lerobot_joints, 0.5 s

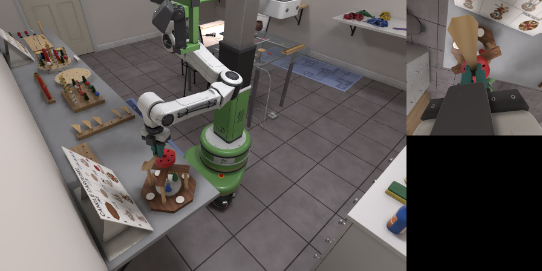R joints -95 77 86 96 -78 -95 -28, 660 347 1040, 1 -1 -100, 47 -88 2, 12. Torso joints 515. Base. Camera 952 977 1718, -48 -58 -66, -78 63 1
{"j1.pos": -94.7, "j2.pos": 77.4, "j3.pos": 85.6, "j4.pos": 95.8, "j5.pos": -78.0, "j6.pos": -95.4, "j7.pos": -28.1, "grip.pos": 13, "t1.pos": 515.5, "forward.pos": 0.0, "left.pos": 0.0, "turn_left.pos": 0.0}

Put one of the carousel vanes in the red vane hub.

{"j1.pos": -94.2, "j2.pos": 77.2, "j3.pos": 85.9, "j4.pos": 94.4, "j5.pos": -78.3, "j6.pos": -95.9, "j7.pos": -27.8, "grip.pos": 0, "t1.pos": 515.5, "forward.pos": 0.0, "left.pos": 0.1, "turn_left.pos": 0.0}
